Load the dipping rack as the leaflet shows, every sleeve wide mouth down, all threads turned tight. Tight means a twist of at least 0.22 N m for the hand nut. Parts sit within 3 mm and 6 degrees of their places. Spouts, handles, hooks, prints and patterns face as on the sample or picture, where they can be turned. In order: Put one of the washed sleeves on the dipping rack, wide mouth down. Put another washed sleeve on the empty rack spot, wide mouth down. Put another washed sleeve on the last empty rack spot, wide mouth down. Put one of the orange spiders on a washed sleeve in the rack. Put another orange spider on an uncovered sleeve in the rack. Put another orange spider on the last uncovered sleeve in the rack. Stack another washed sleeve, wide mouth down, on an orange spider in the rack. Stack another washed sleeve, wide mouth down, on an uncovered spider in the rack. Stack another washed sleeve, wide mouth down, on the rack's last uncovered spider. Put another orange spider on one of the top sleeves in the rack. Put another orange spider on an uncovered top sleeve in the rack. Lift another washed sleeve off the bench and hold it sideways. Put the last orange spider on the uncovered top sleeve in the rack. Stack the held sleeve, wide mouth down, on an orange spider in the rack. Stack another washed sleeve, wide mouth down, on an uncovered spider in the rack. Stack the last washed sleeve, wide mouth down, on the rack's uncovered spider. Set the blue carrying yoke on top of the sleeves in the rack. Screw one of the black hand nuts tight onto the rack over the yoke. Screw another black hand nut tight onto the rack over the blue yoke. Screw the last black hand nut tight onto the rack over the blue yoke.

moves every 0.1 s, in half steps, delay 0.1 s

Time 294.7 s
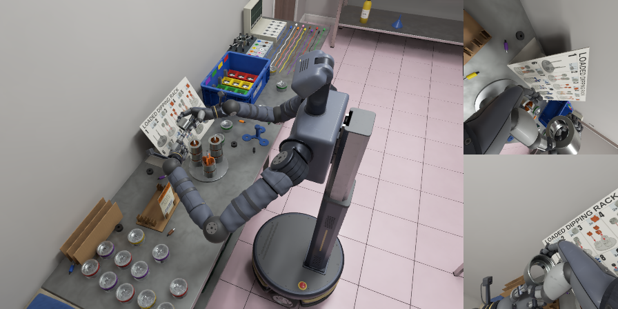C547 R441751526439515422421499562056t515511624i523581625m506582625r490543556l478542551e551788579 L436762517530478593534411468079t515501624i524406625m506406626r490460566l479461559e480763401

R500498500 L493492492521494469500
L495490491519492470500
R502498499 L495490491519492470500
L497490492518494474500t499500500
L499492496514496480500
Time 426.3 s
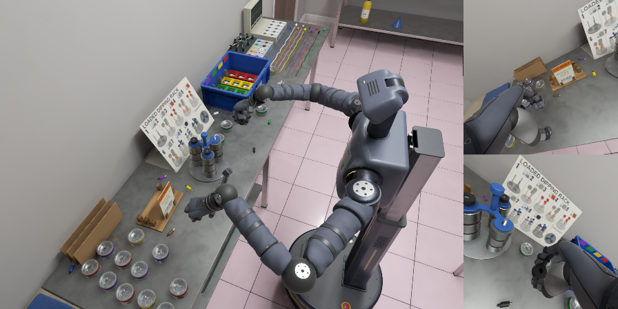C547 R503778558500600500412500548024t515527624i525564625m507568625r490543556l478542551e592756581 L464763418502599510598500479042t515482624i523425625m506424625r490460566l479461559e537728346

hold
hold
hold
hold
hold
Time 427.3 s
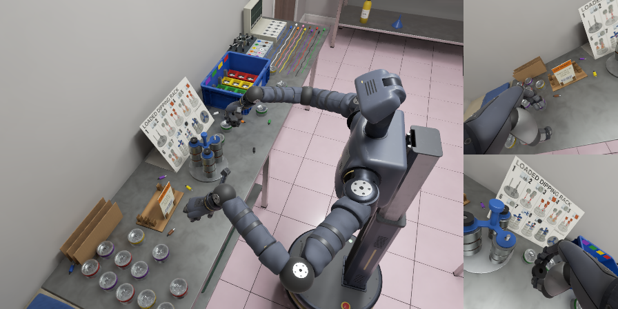C547 R492774551501600496417503556024t515527624i525564625m507568625r490543556l478542551e582755575 L464763418502599510598500480042t515482624i523425625m506424625r490460566l479461559e537728345

R420468442498518501500
R424468442503520501500
R432474448508520504500t505529489
R457490462510516505500
R481506483508510504500
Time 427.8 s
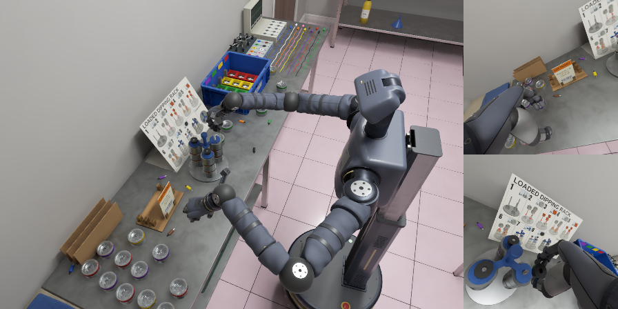C547 R471767535499600499430500571024t517527624i525565625m507568625r490543556l478542551e558747553 L464763417503599510598500480042t515482624i523425625m506424625r490460566l479461559e537728346

R495508498505504502500
hold
hold
hold
R501516502499500503500
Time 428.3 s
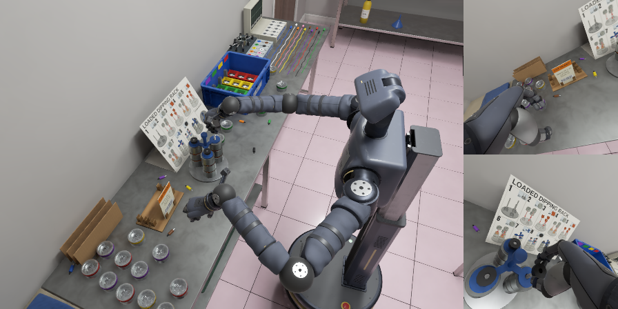C547 R470768535498600501431498572024t517527624i525565626m507568625r490543556l478542551e557747552 L464763418503599510598500480042t515482624i523425625m506424625r490460566l479461559e537728346

R503530508498500505500t502529489e514518514
R503530508e513514512
R501520504
R502512499
hold
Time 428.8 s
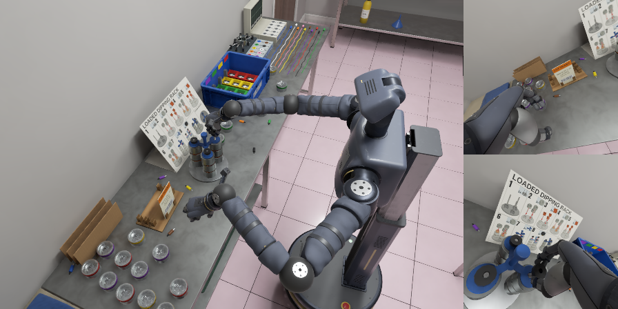C547 R471774536496600500431497572024t517527624i525565625m507568625r490543556l478542551e559750553 L464763418503599510598500480042t515482624i523425625m506424625r490460566l479461559e537728345

hold
hold
hold
hold
R500502500
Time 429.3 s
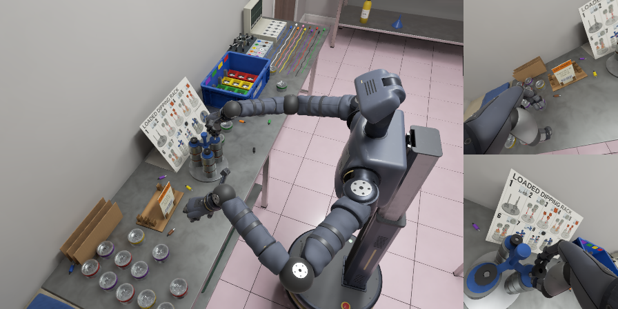C547 R471774536496600500431497572024t517527624i525565625m507568625r490543556l478542551e559750553 L464763418503599510598500480042t515482624i523425625m506424625r490460566l479461559e537728345

R500506500
R500510500
R500510500
R500510500t501529489
R500514500
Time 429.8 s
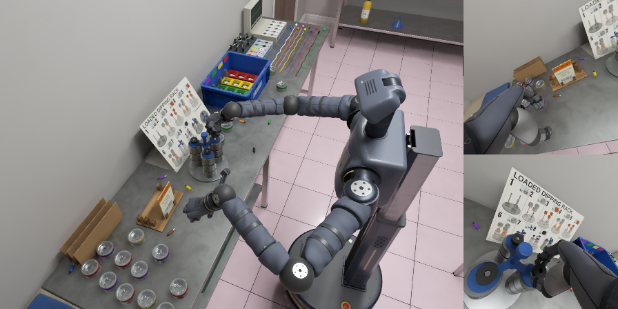C547 R471776536496600500431497572024t517527624i525565625m507568625r490543556l478542551e559751553 L464763418503599510598500480042t515482624i523425625m506424625r490460566l479461559e537728345

R500512500
R501512502
R501508502
hold
hold
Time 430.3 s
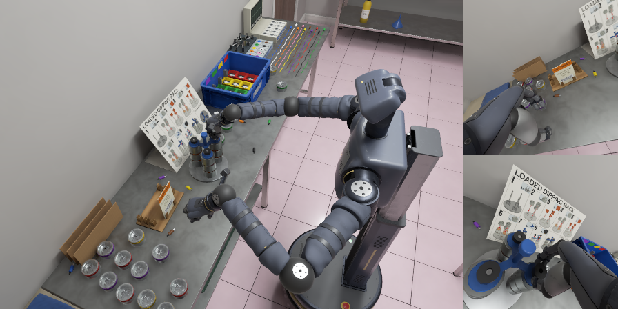C547 R471778536495600500431497572024t516527624i525564625m507568625r490543556l478542551e560752553 L464763417502599510598500480042t515482624i523425625m506424625r490460566l479461559e537728345

R501504502500516500500
R501504502500530500500
R501504502500534500500
R501504504502532499500t502522493i497488496m499488496
R498504507501522497500t501508498i499496499m500496499
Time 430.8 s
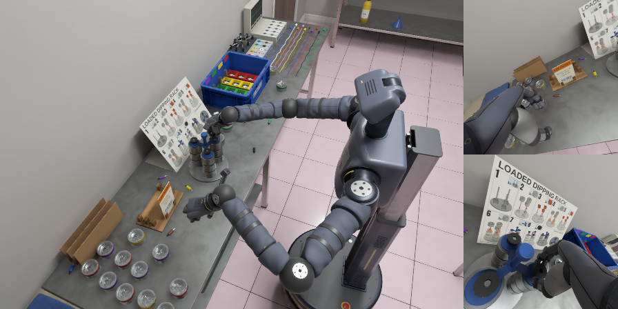C547 R470778536495600501448496586024t515527624i525564625m507568625r490543556l478542551e557752548 L464763417503599510598500480042t515482624i523425625m506424625r490460566l479461559e537728345

R496504512499510496500t500499500i500501500m500501500
R493504522498502494500t500499500i500502500m500502500
R488506526497500492500t501499500i500504500m500504500
R481506519t500501499i500505500m500505500
R477504513t500501499i500509500m500507500r500498503l501499504
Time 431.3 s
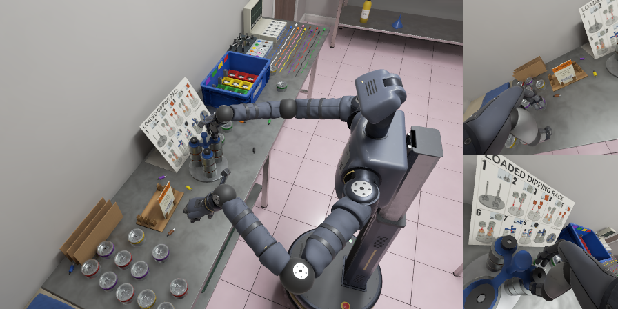C547 R468779538500600499451501587041t514513625i524568625m507572625r490543556l478542551e554749545 L464763417502599511598500480042t515482624i523425625m506424625r490460566l479461559e537728345

R476502515t501505499m500504500r500497504l500499503
R477502519t501509500r500498506l501498505
R484502527t501512500l500499503
R494500532t499514499i499500500
R505500532t496514499r500500502l500500502
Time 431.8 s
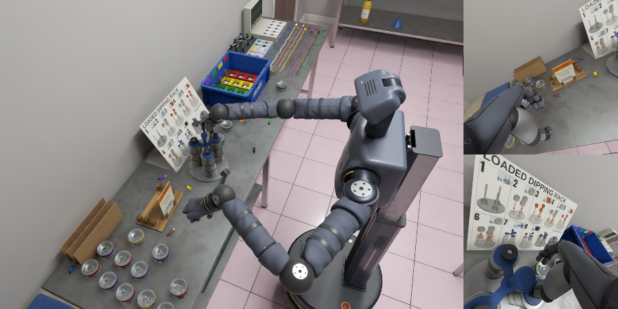C547 R463779542500600499452501588046t521514625i524575625m507576625r490540563l478540556e552746543 L464763417503599511598500480042t515482624i523425625m506424625r490460566l479461559e537728345

R515500531502500499500t493512499r500500502
R525500523t490507499r500500502l501500502
R531500510t489501500r500500502l501500502
R530502495t490494500e515512524
R524502483t493490501
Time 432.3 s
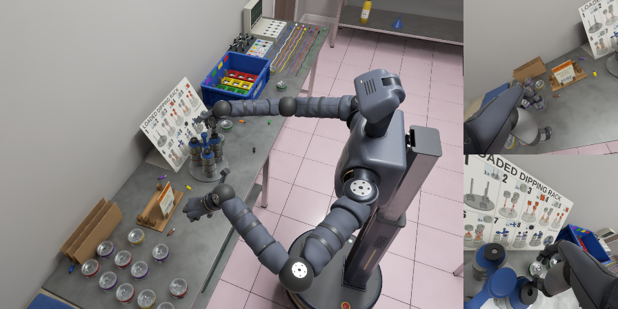C547 R468779546500600500452500588029t514531622i523575625m507576625r490540565l479539559e555748547 L464763418503599510598500480042t515482624i523425625m506424625r490460566l479461559e537728346

R513502476t497487502
R504502471t501487502
R494502470t504488502 L499500498
R485502471t506490501
R475500479t510494501
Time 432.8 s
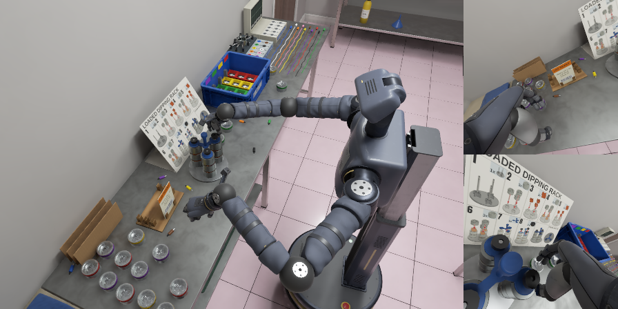C547 R470779542500600500452500588044t504516624i523575625m507576625r490540566l479539559e556749548 L464762418502599510598500480042t515482624i523425625m506424625r490460566l479461559e537728346

R471500489t513499501
R474500503t514505501
R478500516t510509500
R487500524t505510500
R498498529t501510500 L501500504
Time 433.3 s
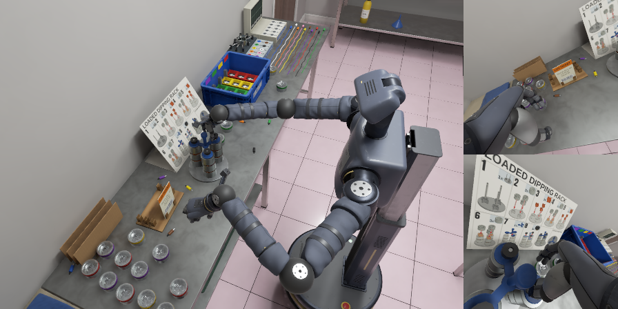C547 R464780541500600500452500587048t521512625i523575625m507576625r490540566l479539559e553747542 L464763417503599510598500480042t515482624i523425625m506424625r490460566l479461559e537728345

R506498530t498509500
R514500527t496508499
R524500519t491506499 L501498504
R531502510t488502500
R532504499t486496501
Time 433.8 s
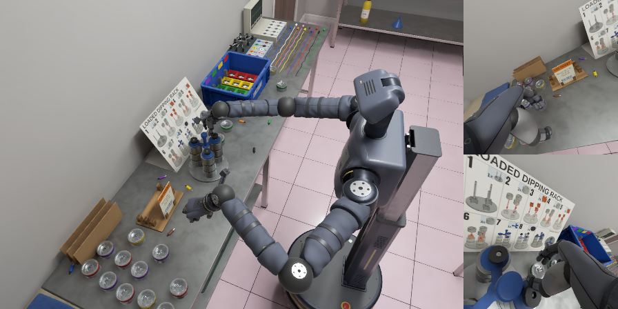C547 R466779546500600500452500588030t524530622i523575625m507576625r490540566l479539559e555748547 L463763418503599510598499480042t515482624i523425625m506424625r490460566l479461559e537728346

R528504484t487490502 L503498497
R517504470t490485502
R505504466t495483502
R492504465t501484501 L499500496
R485502471t504489501
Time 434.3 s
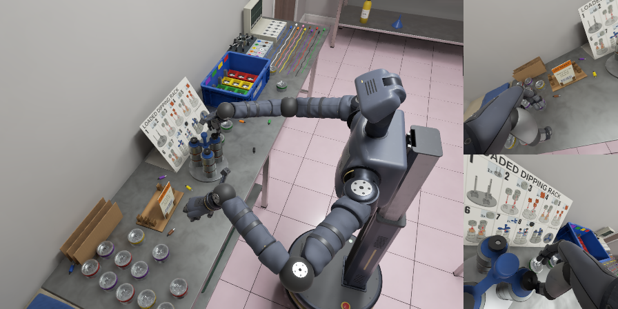C547 R471779543500600500452500588041t505519624i523575625m507576625r490540566l479539559e557750549 L464763418503599510598500480042t515482624i523425625m506424625r490460566l479461559e537728346

R478500480t508495501 L499500498
R474500492t511500501 L498502501
R474500505t512505501 L499502503
R478500514t511509500
R487500522t507512500
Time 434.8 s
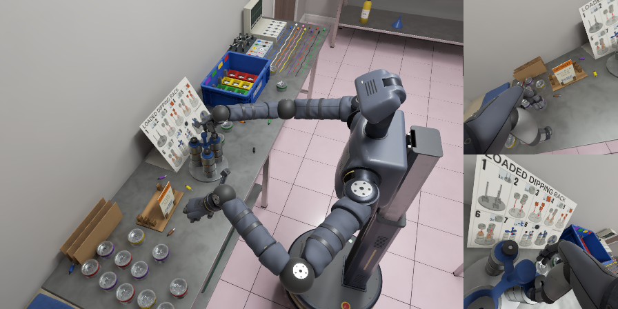C547 R465779540501600500451500587054t515506625i523575625m507576625r490540566l479539559e553748543 L464763417502599511598500480042t515482624i523425625m506424625r490460566l479461559e537728345

R495500527t503514499
R506500530t499514499e506496521
R516500528t496512499 L501498504
R525500521t494508500
R529502511t492502500
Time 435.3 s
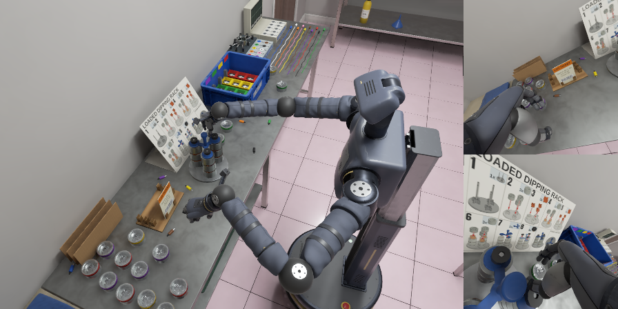C547 R465779545500600500452500588035t527525623i523575625m507576625r490540566l479539559e553746545 L463763418503599511598499480042t515482624i523425625m506424625r490460566l479461559e537728346

R531504497t490496501
R526504482t488491502 L503498497
R515504471t487487502
R507504466t491483502
R495504463t497482502 L499502496
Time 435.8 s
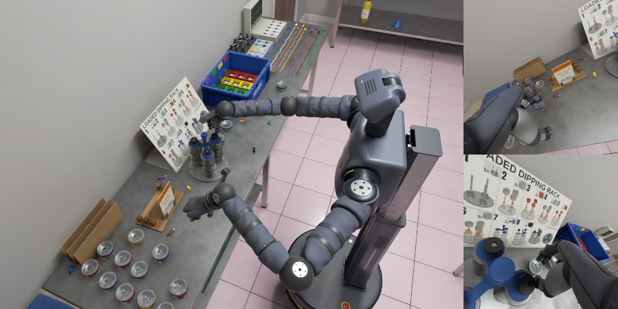C547 R470779545500600500453500588031t509529622i523575625m507576625r490540566l479539559e557749549 L464762418502599510598500479042t515482624i523425625m506424625r490460566l479461559e537728346

R487504469t502485502 L499502496
R486502479t506490501
Rt509497501
R497500499t511502501 L499500503
Rt510505501
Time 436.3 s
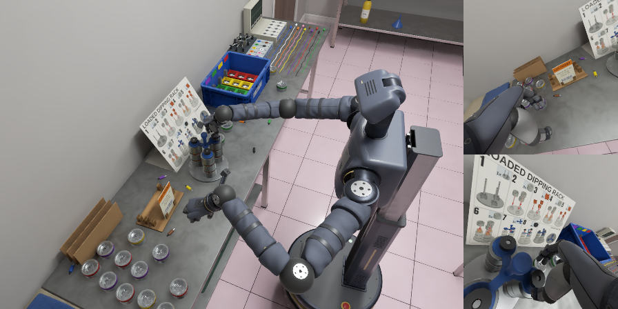C547 R468780539500600500452500587051t509509624i523575625m507576625r490540566l479539559e555749546 L464763417503599510598500480042t515482624i523425625m506424625r490460566l479461559e537728345

Rt509507500
Rt507509500 L500500500
R494500500t505510500
R483500500t504511499
R476500504t503513499
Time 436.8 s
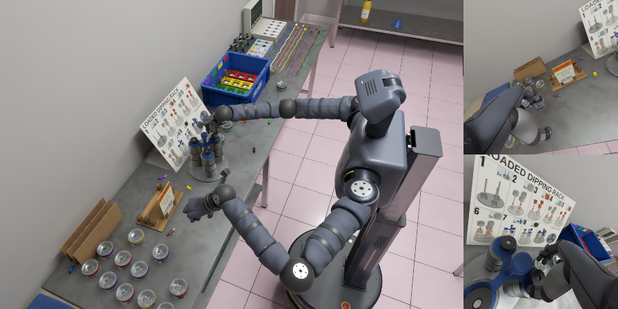C547 R467780539500600500451500587049t518511625i523575625m507576625r490540566l479539559e554749545 L464763417502599510598500480042t515482624i523425625m506424625r490460566l479461559e537728345

R477500513t501513499
R484500521t499513499
R491500529t497511499
R502500529t495508499
R512500528t493505499
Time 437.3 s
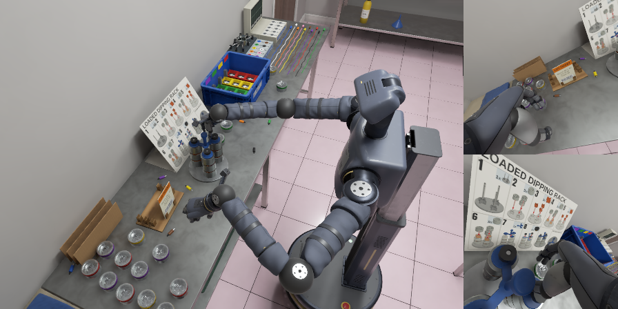C547 R463780543500600500452500588035t522525624i523575625m507576625r490540566l479539559e553746543 L463763417503599510598500480042t515482624i523425625m506424625r490460566l479461559e537728345

R521502522t491501500
R527504511t490496500
R528504501t491492501
R526504489t493488501
R520504478t496485502
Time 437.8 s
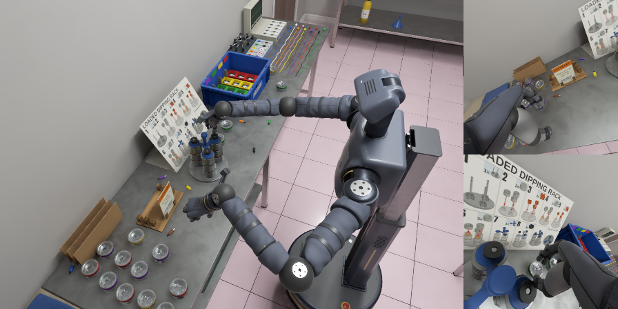C547 R468780547500600500452500588030t513531622i523575625m507576625r490540566l479539559e556749548 L464763418503599510598500480042t515482624i523425625m506424625r490460566l479461559e537728346

R511504471t499484502
R499504468t503485502
R489504470t506489501
R481502477t509494501
R476500487t512499501
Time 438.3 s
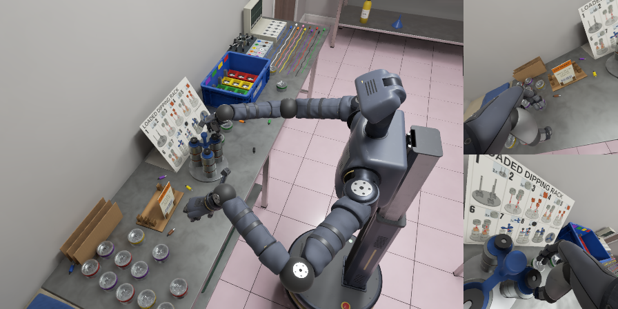C547 R469780541500600500452500588050t506510624i523575625m507576625r490540566l479539559e556750547 L464763418502599510598500480042t515482624i523425625m506424625r490460566l479461559e537728346

R474500499t511504501
R476500509t509508500
R483500517t506511500
R492502524t502511500
R501500527t498511500e506494517
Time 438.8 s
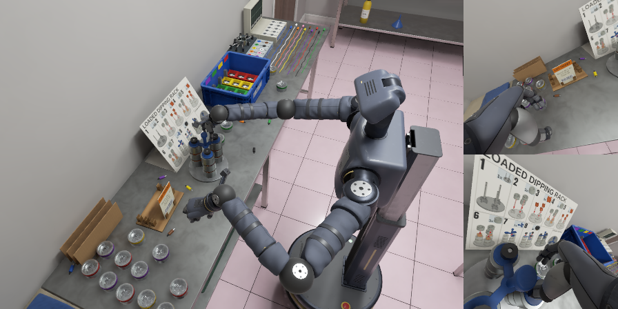C547 R464780541500600500452500588048t522512625i523575625m507576625r490540566l479539559e552747542 L464763417503599510598500480042t515482624i523425625m506424625r490460566l479461559e537728345

R512500528t496510499 L501498504
R515500524
hold
Rt490498501
Rt489496501
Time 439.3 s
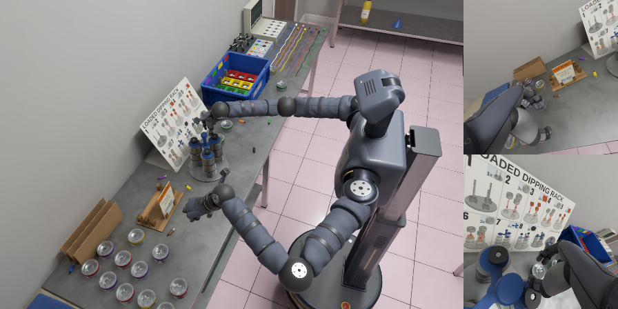C547 R465780546500600500452500588033t523527623i523575625m507576625r490540566l479539559e554747546 L464763418503599510598500480042t515482624i523425625m506424625r490460566l479461559e537728346

Rt487493501 L501500496
R505504496t488491500 L501500497
R511504496t490489500
R516504496t494487501
R516504496t497485501
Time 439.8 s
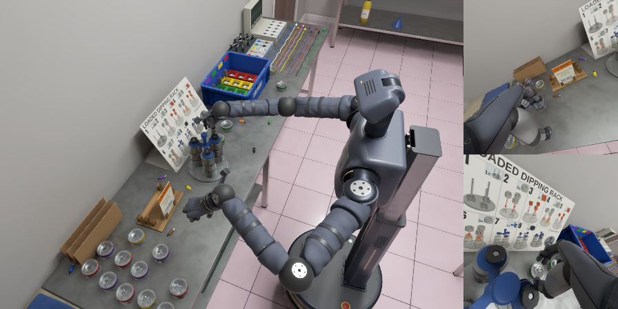C547 R466780547500600500452500588034t509526623i523575625m507576625r490540566l479539559e555747547 L464763418503599510598500480042t515482624i523425625m506424625r490460566l479461559e537728346

R514504493t500484501
R513504489t502485501
R512502485t505486501
R509502484t507489501
R507502485t509492501
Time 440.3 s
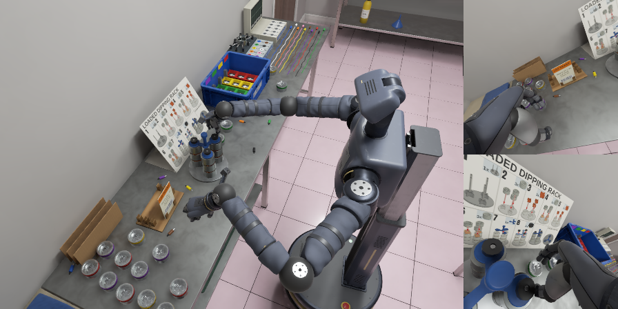C547 R469780547500600500452500588044t507516624i523575625m507576625r490540566l479539559e556749549 L464763418503599510598500480042t515482624i523425625m506424625r490460566l479461559e537728346

R506502481t510493501
R498500501t510493501
Rt511493501
Rt511496501
R497502492t511500501
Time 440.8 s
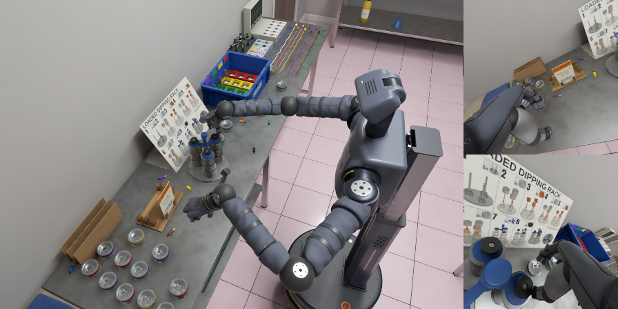C547 R470780547500600500452500587049t511511624i523575625m507576625r490540566l479539559e557750550 L464762418502599510598500480042t515482624i523425625m506424625r490460566l479461559e537728346

Rt512502501
Rt512503500
R497494492t512504500
R495476493t512505500
R494470494t512505500
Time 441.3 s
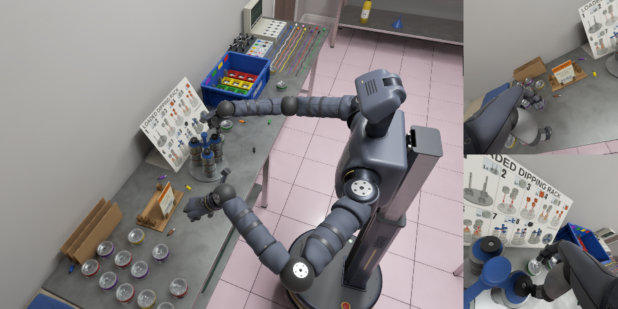C547 R471779547501600500451500587047t513513625i523575625m507576625r490540566l479539559e557749550 L464763418502599510598500480042t515482624i523425625m506424625r490460566l479461559e537728346

R495478491t512506500
hold
Rt510503499
hold
R495498491498496501500
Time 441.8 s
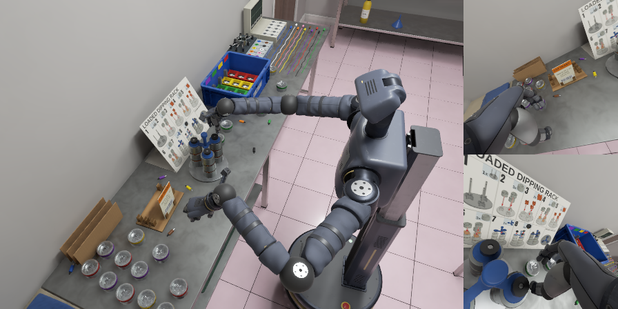C547 R471776547501600501451500587042t515518624i523575625m507576625r490540566l479539559e557748550 L464762418502599510598500480042t515482624i523425625m506424625r490460566l479461559e537728346

R495498487498488501500t507500500
R499500485500478500500t494499501
R503498486500470500500t492498501
R505498483498466501500t493499500 L501498504
R502498482498466501500
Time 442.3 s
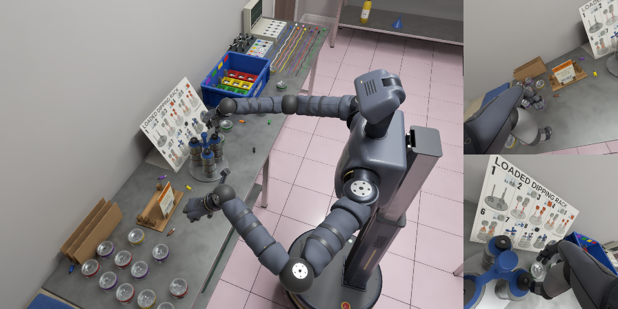C547 R470776543500600500436500577041t517519625i523575625m507576625r490540566l479539559e558749552 L464763418503599510598500480042t515482624i523425625m506424625r490460566l479461559e537728345

R499500479500464500500
R499500479501464502500
R501500478498464501500
R501498478498464501500 L502500499
R500500481500468500500e509498514
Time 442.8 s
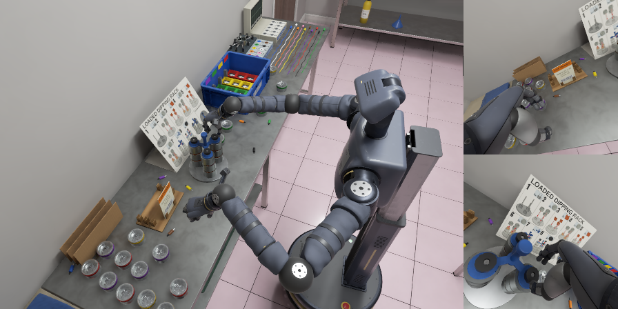C547 R470775537500600499413500549041t516519624i523575625m507576625r490540566l479539559e562752557 L464763418503599510598500480042t515482624i523425625m506424625r490460566l479461559e537728346

R499502485500472500500
R498508490500482500500t499505500i500495500m500496500
R501522496498492501500
R502524499i500495500m500496500
R501512502t500501500i500495500m500496500
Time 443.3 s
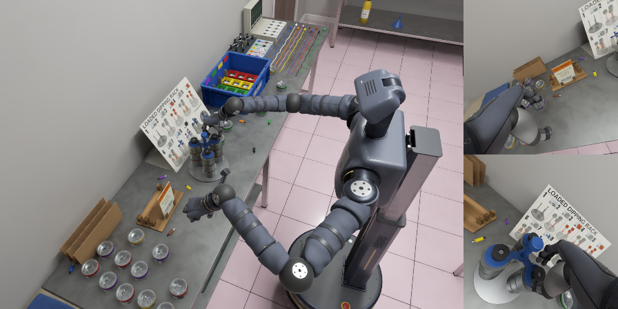C547 R470779535500600499407500536033t515522624i523570625m507572625r490540566l479539559e564753559 L464763418503599510598500480042t515482624i523425625m506424625r490460566l479461559e537729346

Rt500499500i500495500m500496501
Ri500495500m500496501
R500502500500508500500i500495500m500495500
R500502500500516500500i500495500m500494500
R500500500500530500500i500495500m500499500
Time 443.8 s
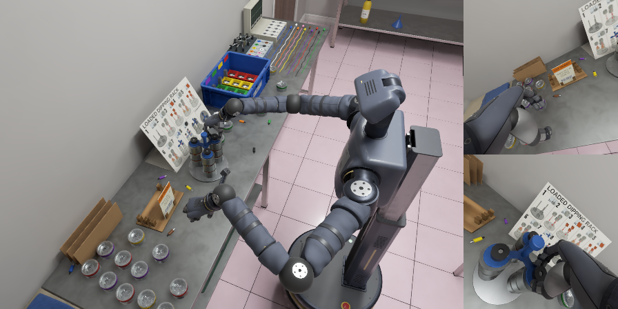C547 R470779535499600499409500541028t515521624i523562626m507566626r490540566l479539559e563753558 L464763418503599510598500480042t515482624i523425625m506424625r490460566l479461559e537729346

R500500500500546500500i500494500
R501500497502556499500t501507499i500497499m499495498
R502500499501560497500t502519496i499492497m499488496r500500498l500500498
R503500501499562498500t503528491i497488494m499483493r500500497
R504498501500562500500t503528490i497487494m499481491l501500497 L502498499
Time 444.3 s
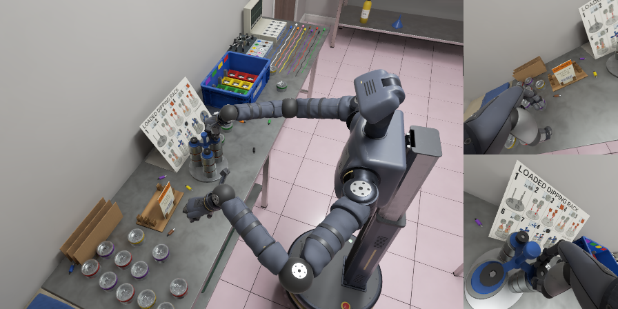C547 R469780535500600499435500576020t516527624i524558625m507568626r490540565l479539558e558752550 L463763418503599510598499480042t515482624i523425625m506424625r490460566l479461559e537729346

R510498503502556499500t501525491i498488495m498478491r500500497
R512498504501546497500t500521492m498476490r500500497l501501498e479480465 L505496502
R512498504499532498500i499492497l500500498
R513498502t499520492i499495499m497474489r500500497l500500498
Rt499521492i499496499l500500498
